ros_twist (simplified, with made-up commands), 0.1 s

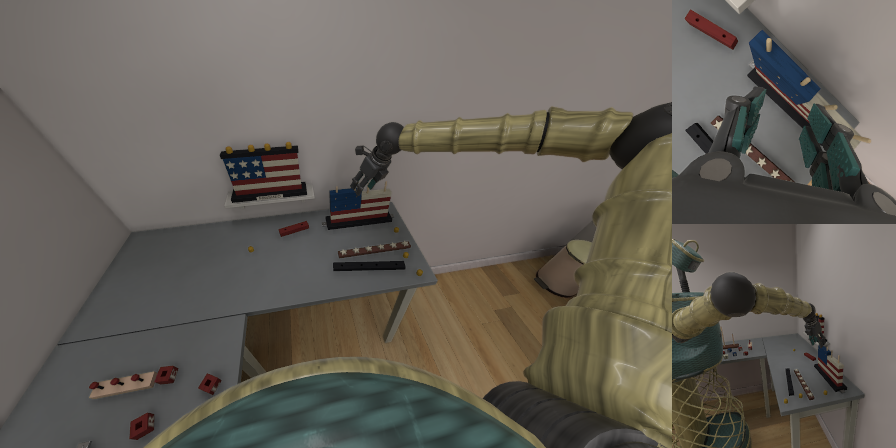R 805 -259 250, 38 18 -91, 44 -90 1, 53. Base. Head -12 44. Camera 131 -18 727, 71 -15 -69, -20 -98 0

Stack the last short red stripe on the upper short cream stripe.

twist: {linear: {x: -0.003, y: 0.151, z: -0.056}, angular: {x: -0.01, y: 0.00, z: -0.76}}
gripper: {position: 0.053}
cmd_vel: {linear: {x: 0.000, y: 0.000}, angular: {z: 0.00}}
head: {pan: 0.00, tilt: 0.00}
